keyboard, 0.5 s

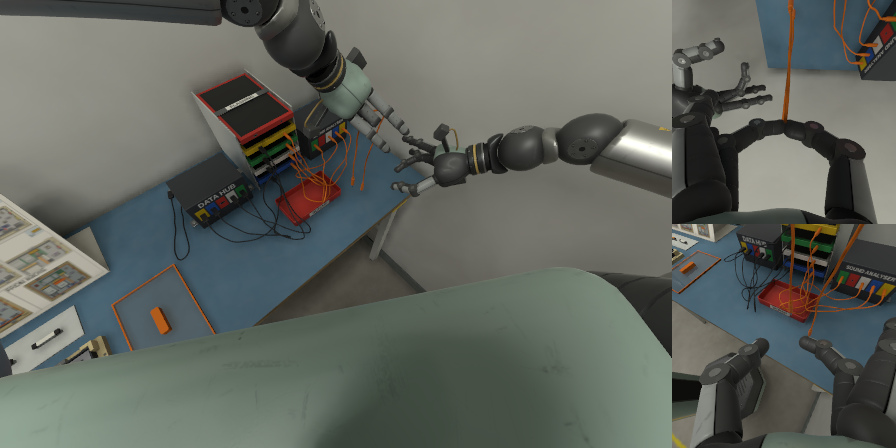R 151 448 373, -79 58 21, 26 0 97, 34, tips 0 -26 145, 23 102 129, 0 25 146, -23 103 129. L 61 327 429, 49 79 37, -61 0 79, 0, tips 0 9 130, 23 -78 145, 0 -5 132, -23 -85 142. Base. Camera 660, 0 88 48, 100 0 0

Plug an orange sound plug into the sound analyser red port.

R> a41 f44 w12 L> w1
